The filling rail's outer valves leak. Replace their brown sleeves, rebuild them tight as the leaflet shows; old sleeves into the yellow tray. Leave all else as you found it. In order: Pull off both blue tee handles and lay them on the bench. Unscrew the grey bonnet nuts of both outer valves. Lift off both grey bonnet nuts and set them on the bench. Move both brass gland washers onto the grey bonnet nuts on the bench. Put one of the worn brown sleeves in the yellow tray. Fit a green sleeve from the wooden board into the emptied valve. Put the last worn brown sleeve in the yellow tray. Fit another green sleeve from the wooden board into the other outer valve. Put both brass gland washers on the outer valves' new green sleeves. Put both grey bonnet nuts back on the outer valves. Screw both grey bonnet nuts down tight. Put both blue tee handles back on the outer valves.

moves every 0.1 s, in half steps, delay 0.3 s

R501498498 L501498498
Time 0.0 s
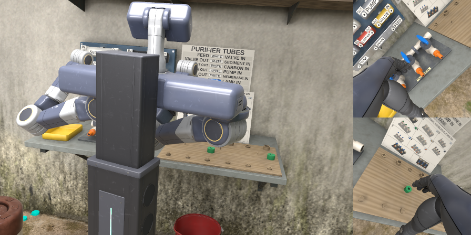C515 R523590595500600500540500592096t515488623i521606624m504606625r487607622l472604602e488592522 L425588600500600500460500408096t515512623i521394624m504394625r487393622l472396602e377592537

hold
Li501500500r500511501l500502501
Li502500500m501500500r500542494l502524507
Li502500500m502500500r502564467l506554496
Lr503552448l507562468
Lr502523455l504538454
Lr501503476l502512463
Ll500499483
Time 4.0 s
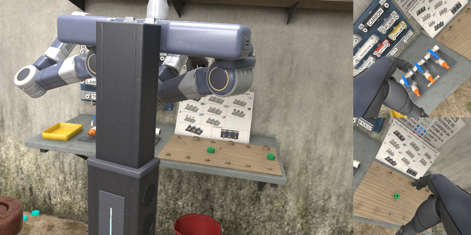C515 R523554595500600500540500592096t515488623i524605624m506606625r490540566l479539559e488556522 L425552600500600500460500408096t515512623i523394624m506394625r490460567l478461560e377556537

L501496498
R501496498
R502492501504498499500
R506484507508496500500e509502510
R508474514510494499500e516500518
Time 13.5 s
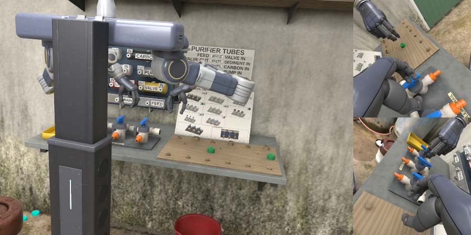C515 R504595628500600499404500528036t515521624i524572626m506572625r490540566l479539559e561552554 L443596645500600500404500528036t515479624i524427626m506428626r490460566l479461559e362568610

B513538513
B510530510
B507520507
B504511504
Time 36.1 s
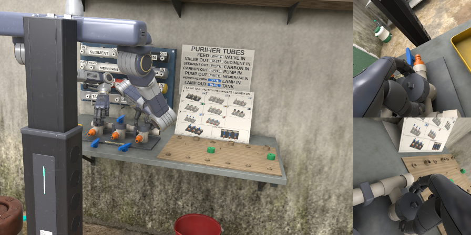C515 R468626651500600501592500540064t515507625i524586625m507586626r490540566l478539559e493593582 L407626663501600499494501600064t515493624i524414625m506414626r490460566l478461560e357562637

hold
Ri500495500m500495500 Lt500495500i500505500m500505500
Rt500504500i500495500m500494500 Lt500496500i500505500m500506500
Rt500499500i500495500 Lt500496500i500505500m500506500
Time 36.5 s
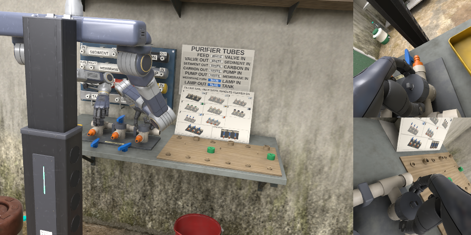C515 R468626651500600500592500539063t515508625i524585625m507585626r490540566l478539559e493593582 L407626663500600500495500600063t515492624i524415625m506415626r490460566l478461560e358562637

Ri500495500m500494500 Lt501500500i500501500m500501499
Rt500504500i499498500m500498499 Lt501492500i500503500m500503499r500500499l500500499
Rt501513499i499496500m500495499r500501498l500500498 Lt501484498i499506499m500507498r500500497l501500497
Rt501521497i499493499m499493497r500500497l501500497 Lt501480497i499509499m500509498
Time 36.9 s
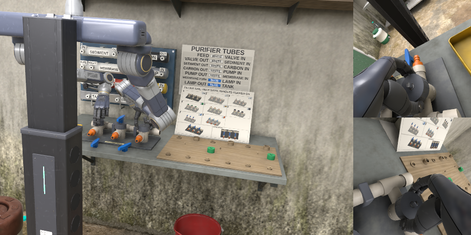C515 R468626651500600500592500539054t515511625i524579625m507579626r490540566l478539559e493593582 L407626663500600500495500600053t515489624i524420625m506420626r490460566l478461560e358562637

Rt501520497i499492499m499491498 Lm500509498r500500497l501499497
R499498498500490500500t501521497i499490498m499489497r500500497l501501498 L499498496500490500500t501481497i499511499m500511498r500500497l501500497
R501498498500448500500t501520497i499489498r500500497l501500498e536502468 L499500496502448499500l501500498e457512490
R501498498500408500500l500500498 L499500496502406499500r500500497l500500498
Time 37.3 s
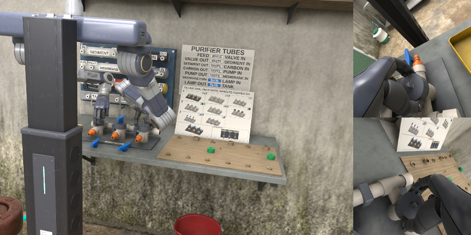C515 R468626651500600500592500539051t515512624i524578626m507578626r490540564l478539558e493593582 L407626663500600500495500600051t515487624i524420625m506420625r490460564l479461557e358562637

R501498498500392500500r500500497l500500498e571494424 L499500496500390500500r500499497l500500498
R499498498500388500500 L498500499500388500500
R499498496500386500500t499520497r500501497l500501498e582458446 L498500499500388500500t503480497i499509499r500499497l500499498e414550430
R499498496500390500500 L498500499501390498500
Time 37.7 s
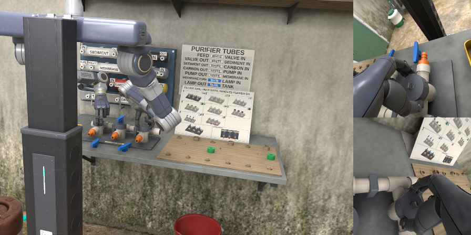C515 R468626651500600500571500570050t516512624i524578625m506578625r490540561l479540555e500594575 L407626663500600501458499591051t514487624i524421625m507421625r490460561l479461555e348565634

R501498496500400500500 L499500496501400498500
R501500496499410502500m501489498r500501498l500501498 L499500496500410500500r500499499l500499499e462534436
R501500496499414502500 L499500496500416500500
R503498495500418500500 L499500496500418500500
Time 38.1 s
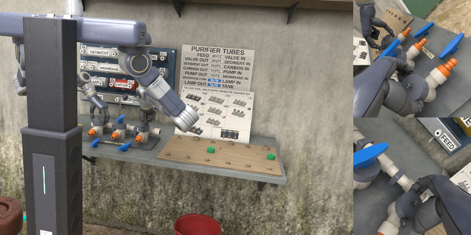C515 R468626651501600500494500600050t516513624i524578625m506578625r490541558l479541553e518585563 L406626663500600500404500528051t514487624i524421625m507421626r490459557l479460552e329576619

R503498497500420500500r499502499 L499500496500420500500t503480497r499498499
R501498498498416501500 L499500496501416502500
R501498498498410501500 L501500496501410502500
R501498498498404501500 L501500496501404502500
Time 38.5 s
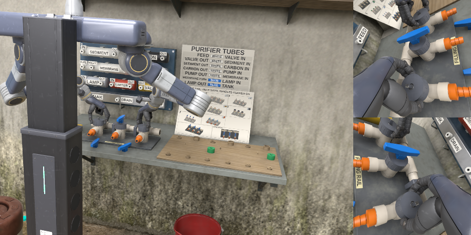C515 R468626651501600500433500574050t515514624i524579625m507579626r490542556l478542551e528570567 L406626663500600500407500463051t514487624i524421625m507421626r490458556l478459551e323584605

R501498498500396500500e459474592 L501500496501396502500
R501498498500390500500 L501500496501390502500e580528507
R501498498498388499500 L501500496501388502500
R499498498499388498500 L499500498501388502500e579496560
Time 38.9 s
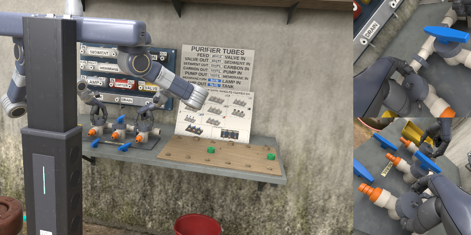C515 R468626651501600500401501516050t514513624i524579625m507579626r490543556l478542551e524567580 L406626663501600500451500413051t514486624i524421626m507421626r490457556l478459551e332595595

R499498498499388498500 L499500498501388502500
R500498500499406498500e427468562 L501498496501406502500
R500498500500452500500 L501498496501450502500
R499498498500488500500
